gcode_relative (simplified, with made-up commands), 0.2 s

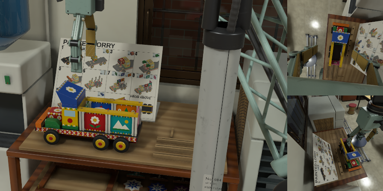R 643 606 311, 0 1 -100, 100 0 0, 150. Camera -606 243 756, 91 12 -40, 15 -99 4

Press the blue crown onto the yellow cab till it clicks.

M2
